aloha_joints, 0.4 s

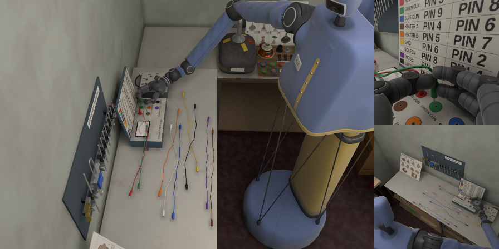R joints 22 64 -63 88 26 17 158, 827 -463 918, 87 49 -9, 49 -87 -6, 0, tips 0 -13 160, 15 3 160, -15 11 160. Torso joints 867. Base. Camera 898 1048 2503, -14 -62 -77, -97 24 -2
[0.389, 1.123, -1.091, 1.538, 0.449, 0.300, 2.755, 0.00, 0.000, -0.013, 0.160, 0.015, 0.003, 0.160, -0.015, 0.011, 0.160, 0.867, 0.000, 0.000, 0.000]

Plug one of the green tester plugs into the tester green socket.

[0.379, 1.103, -1.093, 1.510, 0.477, 0.322, 2.716, 0.00, 0.000, -0.002, 0.153, 0.015, -0.005, 0.155, -0.015, 0.001, 0.155, 0.867, 0.000, 0.000, 0.000]
